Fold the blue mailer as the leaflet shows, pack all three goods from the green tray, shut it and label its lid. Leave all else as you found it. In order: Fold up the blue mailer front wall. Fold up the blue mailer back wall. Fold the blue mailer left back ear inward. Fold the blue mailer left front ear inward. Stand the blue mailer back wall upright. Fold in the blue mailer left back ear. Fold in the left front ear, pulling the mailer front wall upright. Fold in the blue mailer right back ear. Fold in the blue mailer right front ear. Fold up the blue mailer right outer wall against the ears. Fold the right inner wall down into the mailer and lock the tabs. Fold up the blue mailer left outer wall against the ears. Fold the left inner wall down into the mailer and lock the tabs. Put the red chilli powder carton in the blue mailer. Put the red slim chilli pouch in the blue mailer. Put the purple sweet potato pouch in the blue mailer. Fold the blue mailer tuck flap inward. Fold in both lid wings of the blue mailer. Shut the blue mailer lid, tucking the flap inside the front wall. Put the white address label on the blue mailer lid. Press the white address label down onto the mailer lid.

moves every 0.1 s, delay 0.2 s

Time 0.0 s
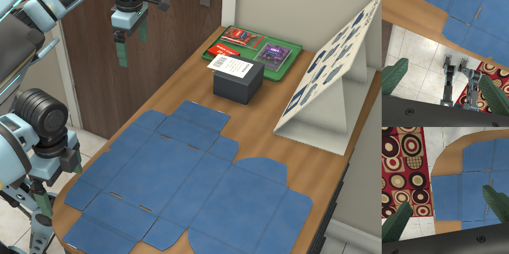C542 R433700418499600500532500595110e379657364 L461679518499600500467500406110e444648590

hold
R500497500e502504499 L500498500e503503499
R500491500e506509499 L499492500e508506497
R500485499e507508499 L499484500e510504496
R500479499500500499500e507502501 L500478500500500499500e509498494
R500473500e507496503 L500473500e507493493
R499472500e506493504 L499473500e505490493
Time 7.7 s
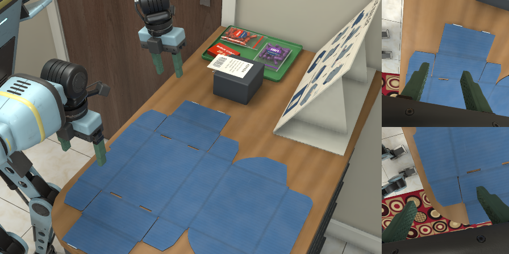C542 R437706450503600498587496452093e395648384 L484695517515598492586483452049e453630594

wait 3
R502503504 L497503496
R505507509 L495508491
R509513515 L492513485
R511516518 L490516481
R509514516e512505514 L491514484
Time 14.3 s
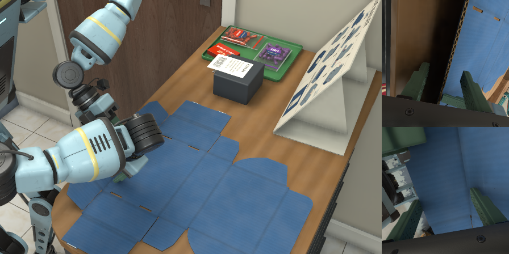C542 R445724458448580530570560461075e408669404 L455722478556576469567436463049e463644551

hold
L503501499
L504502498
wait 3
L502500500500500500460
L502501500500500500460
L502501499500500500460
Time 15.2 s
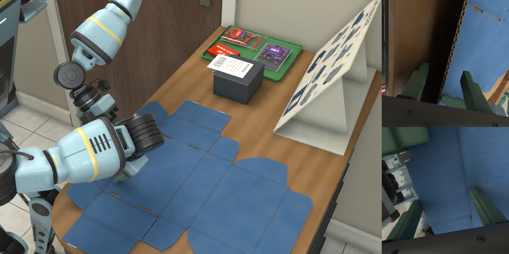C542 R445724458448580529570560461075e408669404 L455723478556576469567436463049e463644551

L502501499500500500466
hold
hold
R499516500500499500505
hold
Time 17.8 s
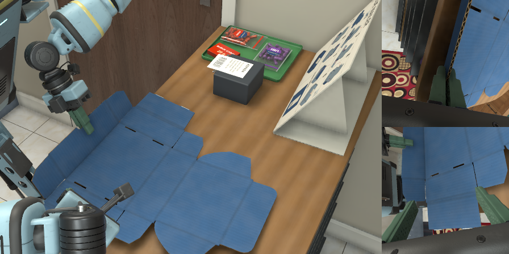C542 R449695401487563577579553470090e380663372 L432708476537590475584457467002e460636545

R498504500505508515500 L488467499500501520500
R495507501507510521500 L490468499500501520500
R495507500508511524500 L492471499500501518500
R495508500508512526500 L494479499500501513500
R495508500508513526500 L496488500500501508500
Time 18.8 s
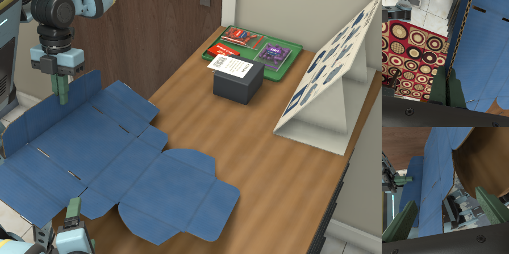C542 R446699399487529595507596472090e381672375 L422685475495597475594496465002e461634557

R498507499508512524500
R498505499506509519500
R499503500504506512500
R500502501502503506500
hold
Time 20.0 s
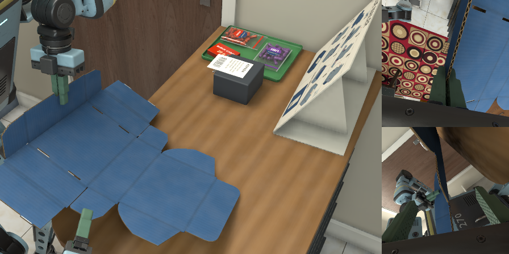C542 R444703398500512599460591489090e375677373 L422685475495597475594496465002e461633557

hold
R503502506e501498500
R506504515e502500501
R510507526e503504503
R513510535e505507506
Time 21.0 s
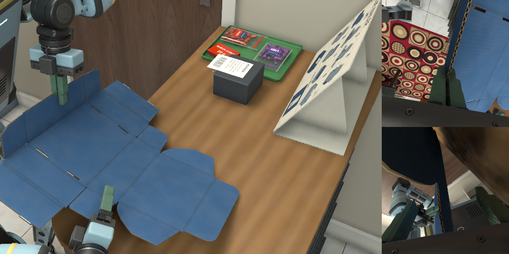C542 R453709420500512599460591489090e379681377 L422685475495597475594496465002e461633557

hold
R500500500
hold
R500500500500500500460
R500500500500500500460
R500500500500500500460
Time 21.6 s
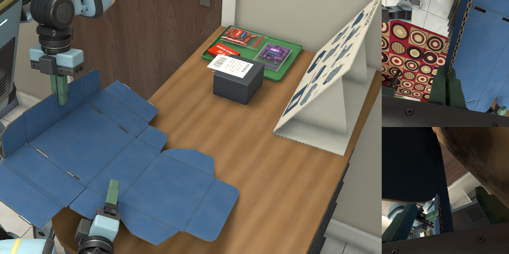C542 R454710423500512599460591489083e380682377 L422685475495597475594496465002e461633557

R500500500500500500460
R500500500500500500460
R500500500500500500460
hold
hold
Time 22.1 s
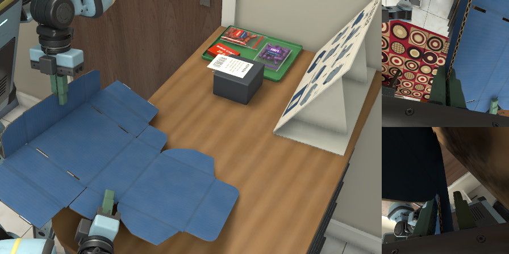C542 R454710423500512599460591489011e380682377 L422685475495597475594496465002e461633557

hold
hold
R503500499500499496500 L502502499500500501500
R507500499499498491500 L504505498501500501500
R512500500497497485500 L507510497503500500500
R516500501495495479500 L509513496504500500500
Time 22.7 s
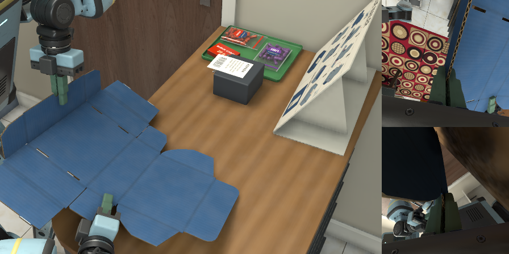C542 R454710422500513599464593488002e381682379 L422686474495597475594496465002e461633556

R517500501495495476500 L510513495504500499500
R516499500494495474500 L511513495504500499500
R514500500494495474500 L510513495504500499500
R513499500494496474500 L510513495503499499500
R511499500494496474500 L510514495503500499500
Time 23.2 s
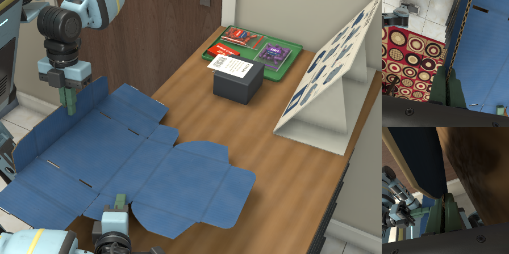C542 R463709422498522598505598478002e391680386 L428693472496598482593497464002e461636551

R510499500494497474500 L511514495504500500500
R509500501494497474500 L511514495504500500500
R507500500494497474500 L511513494503499499500
R506500500493498474500 L510513494503499499500
R504501500493498474500 L510514494502500499500
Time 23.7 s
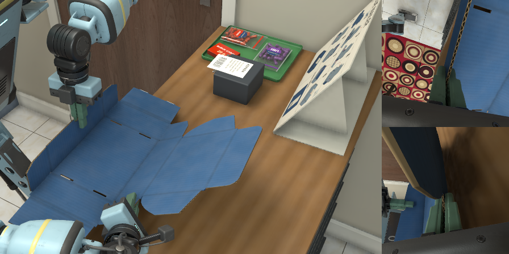C542 R468709422503532595551581471002e392678386 L433700469498599489593498464002e462640547

R503502500494498474500e485501488 L511514495502500499500
R503502500494499475500 L511513495503500500500
R502503500494499475500 L511514494503500500500
R501505500494499475500 L511515494502500499500
R503507499494499476500 L513517493502500499500
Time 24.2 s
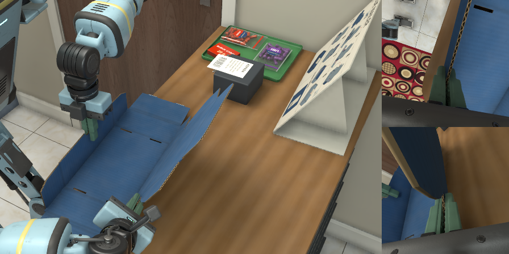C542 R471710422517539590583544465002e384679379 L439708466499600495593499464002e461644542

R506509498495499478500 L515519493502500500500
R508510497496500483500 L515519493502500500500
R508509497498500488500 L514517494502500500500
R506507498499500493500 L510513496502500504500
R504505499500500496500 L508509497504500508500
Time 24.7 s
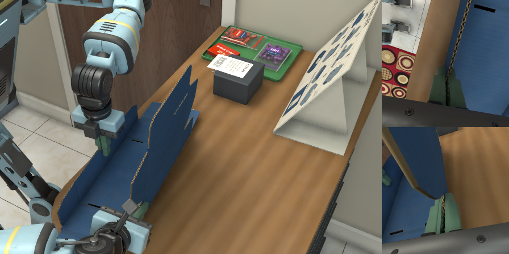C542 R474714420531539587593505464002e380684379 L447718463500600500593500464002e460650537

R503503500 L508509498506500512500
R503503500 L508510498506500514500
L506510498505500512500
L504509499504500507500
R502499500 L502509500502500503500
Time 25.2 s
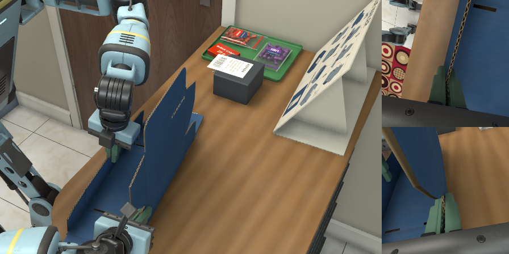C542 R475717420532539586593501464002e381685380 L451719461479597508591523465002e459655533

hold
hold
L501501500500500500500
hold
R502499500501500498500
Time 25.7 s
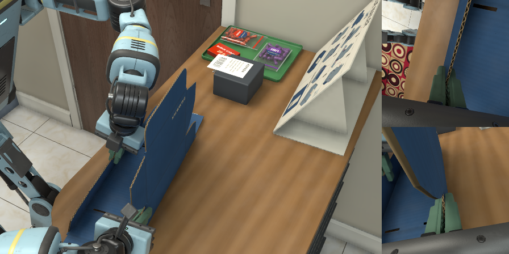C542 R475717420532539586593501464002e381685380 L451719461473596510589529465002e459656531

L500501500
R500499500 L500500500
hold
hold
hold
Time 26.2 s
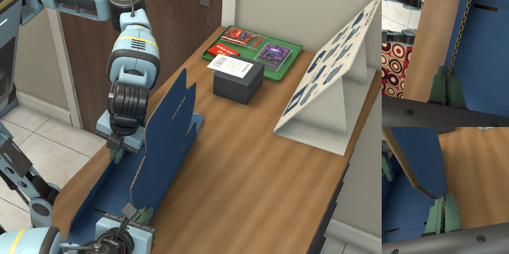C542 R475717420533539586593500464002e381685380 L452719461473596510589528465002e459656532

L500501500500500500537
R500501501 L499504501
R500503501 L499505502500500499500
L497492505
L495476509497502498500
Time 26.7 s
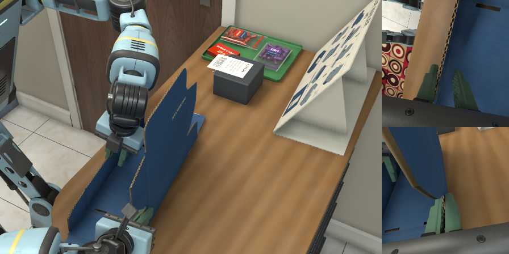C542 R475718420533539586593500464002e381685380 L451720461474596510590528465038e459657532

L499471516490510496500
L505475523483517494500
L508478527478520492500
L508480527477521491500
L507484523480519493500
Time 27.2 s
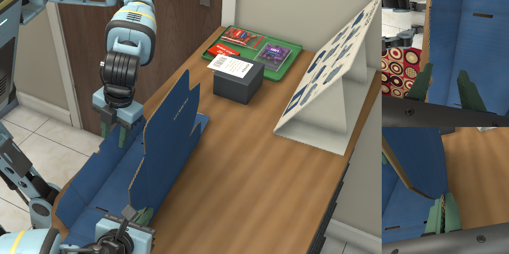C542 R475718420533538587593500464002e381686380 L452707471484598491581508442039e463650553

L505488517485515495500
L502493508492508497500
L501498502
hold
hold
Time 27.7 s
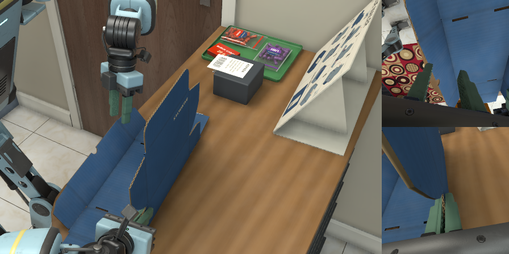C542 R475718420533538587593500464002e381686380 L454701479489595471566485427039e463651572

L509502507495506497460
L520504515488512494500
L530506523483517492500
L535508526480521491500
L537509526480522490500
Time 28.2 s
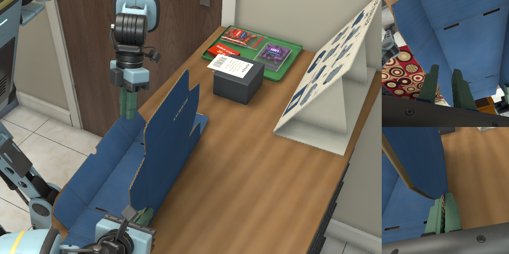C542 R475718420533538587593500464002e381686380 L462703485491590458552468421007e460656585

L538509523481522488500
L541512516483520486500e488524518
L544515510486519485500e494525504
L546517506488517486500e499521493
L547515502489515487500
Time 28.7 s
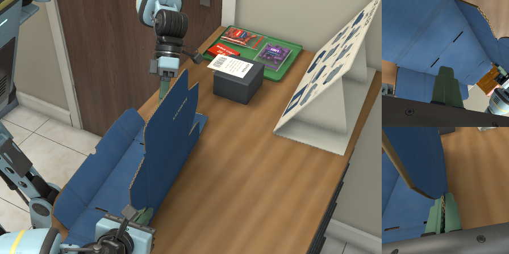C542 R475718420533538586593501464002e381686380 L485709496489574434509434425000e452669599

L546513494493510491500
L544512485497504496500
L531511474496501499500
L515512467493500500500
L502512467492500501500
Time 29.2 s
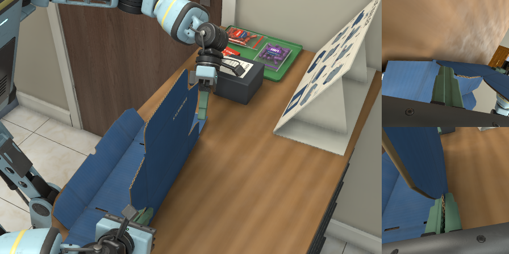C542 R475718420533538587593501464002e381686380 L508716490488565425490424435000e457676582

L492510472492499501500
L482506488492494500500
L474502505492489500500
L471499512493487500500
L471499508496485500500e486494540
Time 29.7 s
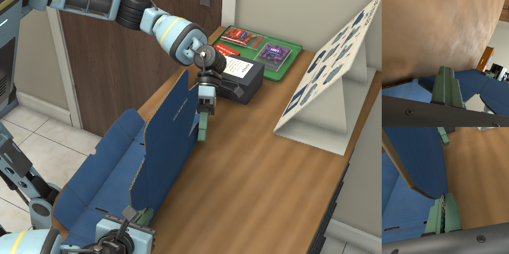C542 R475718420533538587594500465002e381686380 L501720482496552415497415448000e454684584

L474500502499486500500e492486529
L476499496499489500500e498485517
L476500491499493500500e501489507
L478499486
L483498481500499501500
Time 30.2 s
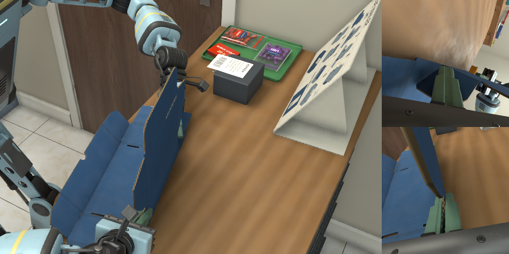C542 R475718420532538587594501466003e381686380 L489720481513550414507413451000e450679598

L487500476
L492500473499499502500
L498500472499496505500
L502499470499493507500
L505499469498491508500
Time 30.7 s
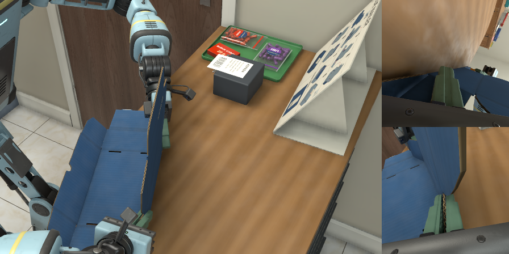C542 R475718417533539586593501464005e381685380 L484720471515550415512413451000e452681591

L507499468498491508500
L510498468498491508500
L511503479501492507500
L507501489
L495500500502502498500
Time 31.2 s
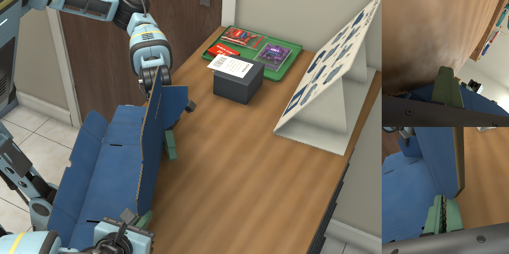C542 R475718418533538587593501464005e381685380 L489720461522549415532414459000e453687581

L479501515503509493500e499490517
L476501530505513489500
L486501542505513488500
L496501537503510492500
L500500520
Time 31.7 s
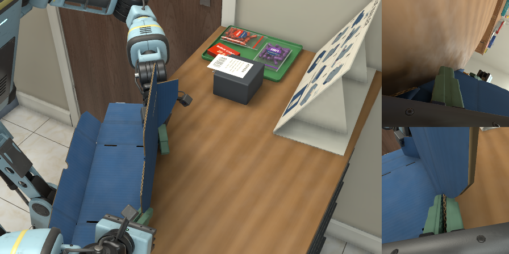C542 R475718420532538587594500466005e381685380 L482720472516549414513413452000e452681592

L501500505501501499500
hold
hold
L503497512500499507540
L507492526499499515540
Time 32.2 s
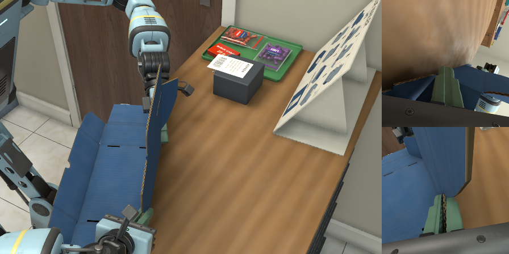C542 R475718420532538587594500466005e381686380 L482720477514550415508413451000e451678596

L511487538499498521540e486501523
L508486543499497526540e484504523
L495488541500496529540
L480492534502495530540
L465498527504493532532
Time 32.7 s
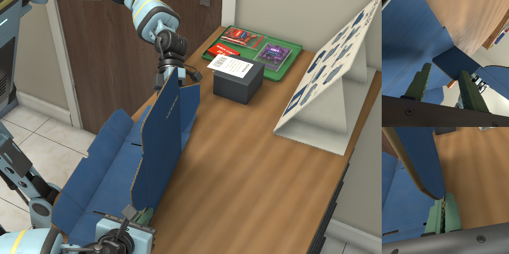C542 R475718420532538587594500465002e381686380 L484714497497551414544424453057e444676608

L454501523505492533500
L450502522506491533500
L449502522506491533500
L449503521506492532500
L450504518505493529500
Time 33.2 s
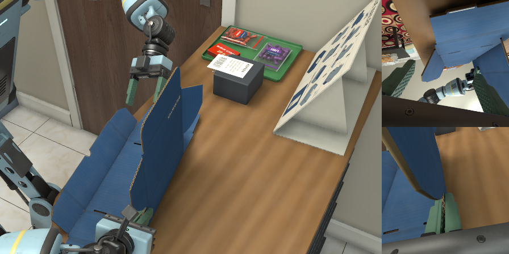C542 R475718420533538587594500465002e381686380 L460714510478551417586470459089e434670621

L453509507503496519500
L458513494502499508500
L472509482501500502500e507505494
L488504476
L508502478
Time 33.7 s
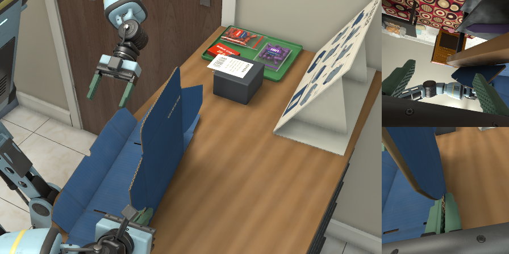C542 R475718420533538587594500465002e381686380 L437719511469547418593500464089e429669625

L522501482
L528500482
L528500479
L525501475
L520501472
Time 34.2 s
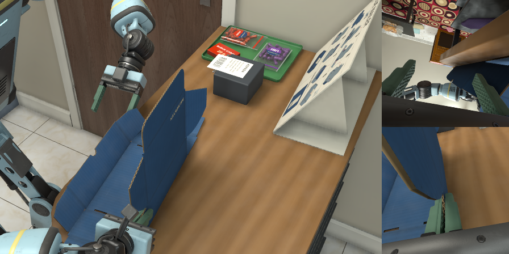C542 R475718420533538586593500464002e381686380 L449719498469547418593500464089e439675615

L510500469e519505473
L501500467
L494500468
L490501471
L493500482
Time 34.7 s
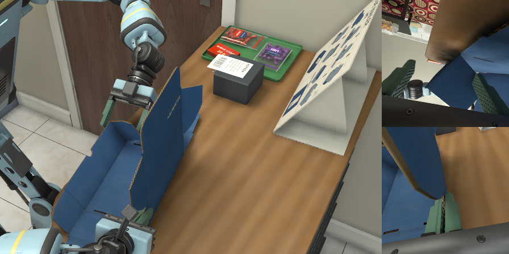C542 R475718420532538587594501465002e381686380 L451719483468547418593500464089e448678601

L497500494
hold
hold
hold
L503500499500500500460
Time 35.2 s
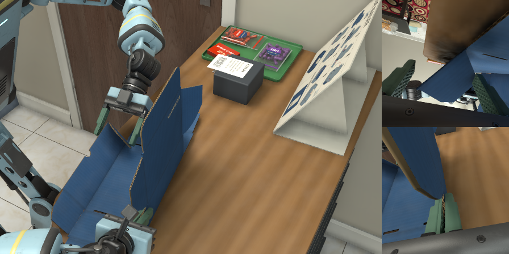C542 R475718420532538587594500465002e381686380 L450719479469547418593500464089e450679598

L507500497500500500460
L509501496500500500460
L509501496500500500460
L508500496500500500460
L508500497500500500490
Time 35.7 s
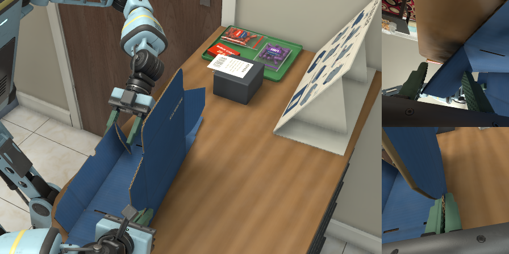C542 R475718420533539586593500464002e381686380 L453719477469547418593500464039e451679596

L505500498500500500490
L501501499500500501491
L500500500500500500484
hold
hold
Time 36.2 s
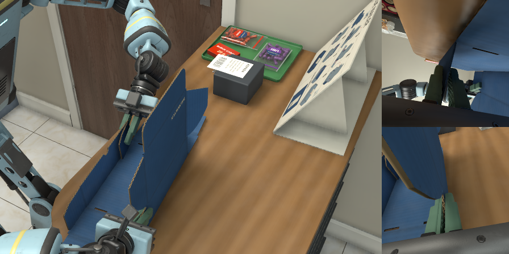C542 R475718420532538587594501465002e381686380 L456719476470547417594499466008e451680595

hold
L501495512500502502540
L505489524500503501540
L507484530502505494540
L507482526505509486533
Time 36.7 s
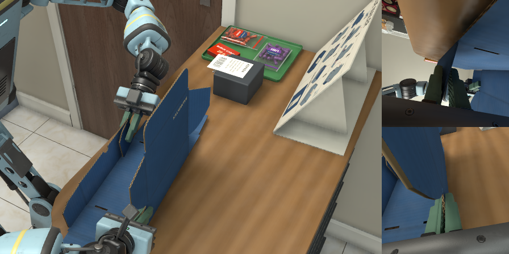C542 R475718420533537587593501464002e381686380 L457717481469547417594499465025e449678599

L505486515508514476500e506473503
L501492505511518467500
L500492500512520463500
L501492500512520463500
L502491500512520462500
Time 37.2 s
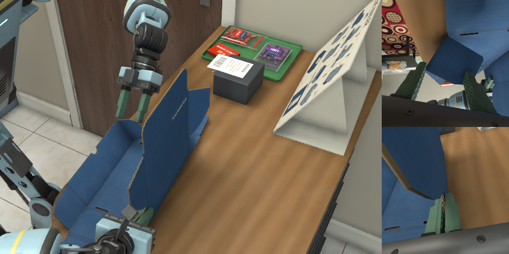C542 R475718420533538587593501464002e381686380 L459710488480573434571465439058e452665600

L502489500511520462500
L502488499511520462500e509478482
L503489498512519463500e509478479
L501493496516519465500e512480469
L499499494521519467500e514482457
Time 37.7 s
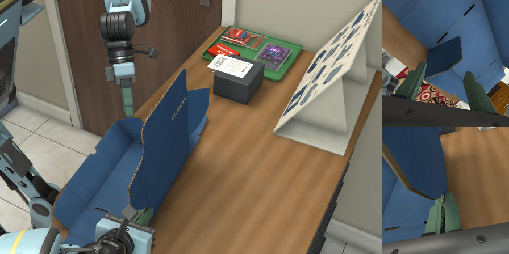C542 R475718420533538586593500464002e381686380 L459705488519587454508452413058e458653590

L499504492524518470500e512483446
L501508490524515473500e509485443
L508522490517509482500e505500456
L517534490508504491500e503514477
L523536491502502497500
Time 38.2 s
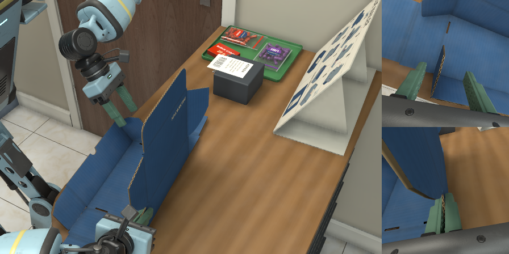C542 R475718420533538587593500464002e381686380 L460709484553582478466497406058e463647564

L525533491
L526523490
L525513490
L522509492500500500500
L518511494
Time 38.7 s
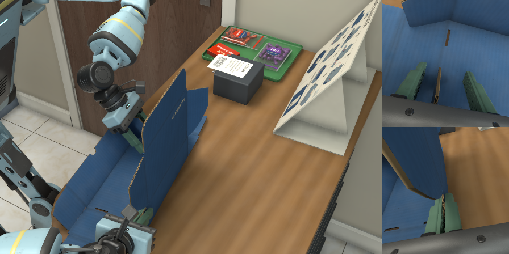C542 R475718420533539586593500464002e381686380 L474723478555581478464500407058e464655560

L515512495
L513512496
L510510497
L507508499
L504506500
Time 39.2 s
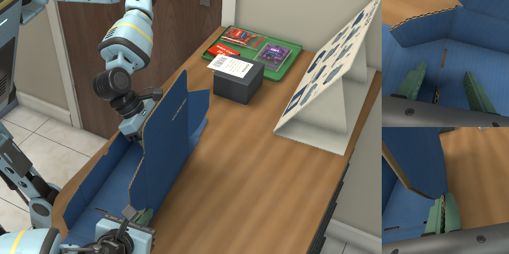C542 R475718420533539586593501464002e381686380 L483725475554582479464500407058e464655558

L501505501
hold
hold
L500504501499500499460
L500504501499500499460
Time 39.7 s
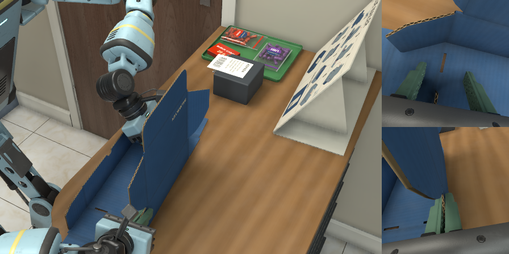C542 R475718420533539586593500464002e381686380 L483726475554581479464500407056e464656558

L500504501499500499460
L500504501499500499466
hold
hold
hold
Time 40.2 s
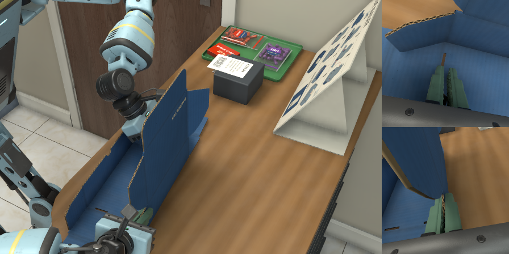C542 R475718420533538586593500464002e381686380 L483725475554581479464500407005e464656558

hold
hold
R500499500501500499527
R499498497
R494492484
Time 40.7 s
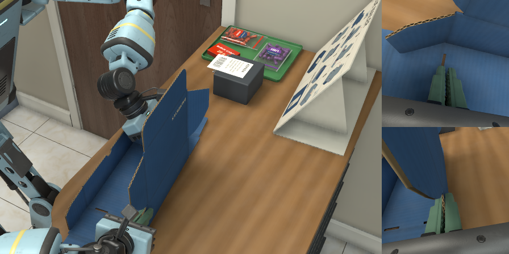C542 R475718420533538586593500464003e381686380 L484725475554581477463499407004e464656559

R488487470
R485481460
R484480457 L500504501
R486482463
R489488473
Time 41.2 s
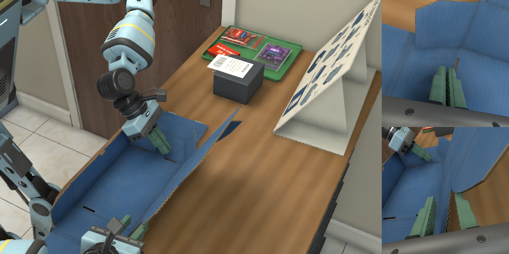C542 R469710404534538586593500464029e376681375 L483726475554581478464499407002e464656559

R494494485
hold
hold
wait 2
R501501500
hold
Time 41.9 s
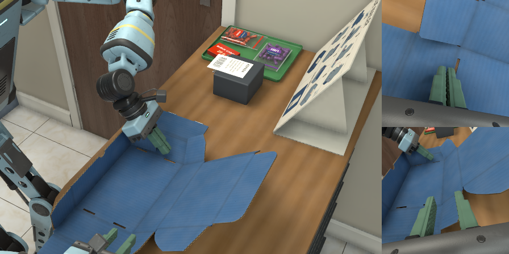C542 R466707396533537587593500464029e374679373 L483726475554582479464500407002e464656558

hold
hold
R503503499494497493470
R506506497488493485500
R509509496484490478500
R510510495481489474500
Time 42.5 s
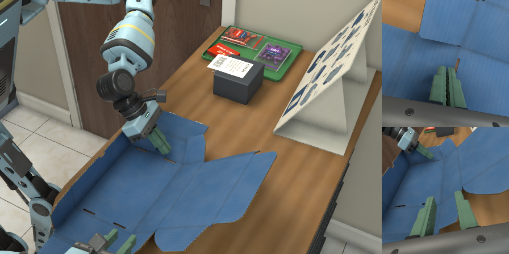C542 R467708396533540585594490468020e376679374 L483726475554581479464500407002e464656558

R511510494479488472500
R511510495479488472500
R511511499479487472500
R512513504479486472500
R512514512480485472500
